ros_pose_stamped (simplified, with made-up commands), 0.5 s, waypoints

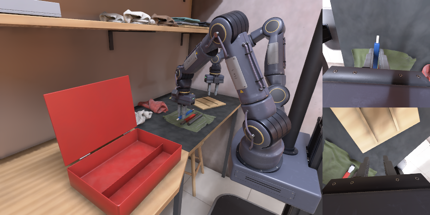R 407 -292 116, 0 0 -100, -77 -64 0, 34. L 434 78 82, 0 0 -100, 100 -8 0, 12. Base. Camera 57 845 471, 51 -77 -38, -83 -56 2
right_pose: {position: {x: 0.4073, y: -0.2918, z: 0.1158}, orientation: {x: -0.905, y: 0.426, z: 0.001, w: 0.000}}
right_gripper: {position: 0.0344}
left_pose: {position: {x: 0.4339, y: 0.0783, z: 0.0824}, orientation: {x: -0.734, y: -0.679, z: 0.000, w: 0.001}}
left_gripper: {position: 0.0120}
base: {forward: 0.0000, left: 0.0000, turn_left: 0.000}

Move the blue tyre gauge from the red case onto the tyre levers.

right_pose: {position: {x: 0.4073, y: -0.2919, z: 0.1157}, orientation: {x: -0.905, y: 0.426, z: 0.001, w: 0.000}}
left_pose: {position: {x: 0.4515, y: -0.0207, z: 0.0628}, orientation: {x: -0.728, y: -0.686, z: 0.000, w: -0.001}}
left_gripper: {position: 0.0086}
base: {forward: 0.0002, left: -0.0007, turn_left: 0.000}
